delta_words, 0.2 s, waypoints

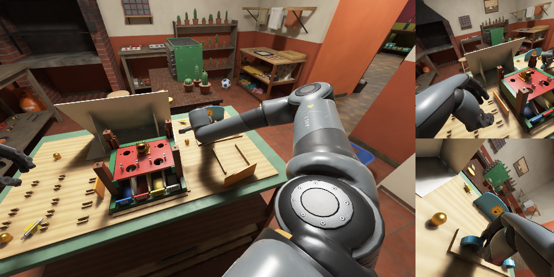R -2 495 630, 28 95 14, -7 -12 99, 5, tips 16 33 123, 24 58 125, 6 52 123, -13 40 66. L -455 307 239, 40 91 13, 31 0 -95, 30, tips 16 -24 124, 26 -70 125, 6 -70 125, -13 -40 66. Base. Head -39 40. Camera 554, 0 64 77, 100 0 0

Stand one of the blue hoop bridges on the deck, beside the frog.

R up 6 tipleft 1 close 5t503518494i499487495m500494497r500500497 L right 1 tipaway 0 close 1t500500500i500501500m500500500r500500500 B500500500 E502500
